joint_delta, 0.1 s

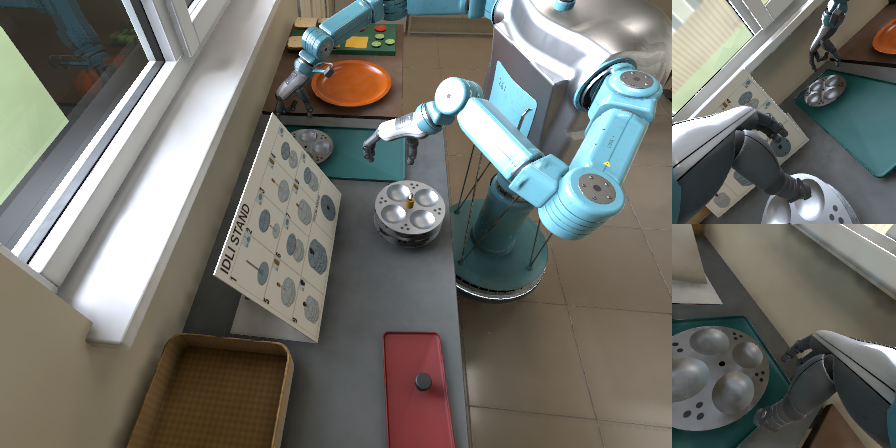R joints 94 38 -89 68 76 -45 30, 704 -236 63, -1 16 -99, 99 12 1, 51, tips 17 -3 123, 21 93 125, 6 34 76. L joints 99 47 -78 122 63 -72 55, 519 116 174, 2 -7 -100, -92 39 -5, 76, tips 15 -1 125, 24 -92 125, 7 -92 126. Torso joints 210. Base. Camera 780 745 810, -11 -59 -80, -97 23 -3

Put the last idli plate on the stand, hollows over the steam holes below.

R501501500501500500500499t500500500i500500500m500500500 L498402471434432464619500t500500500i500500500m500500500 B500500500
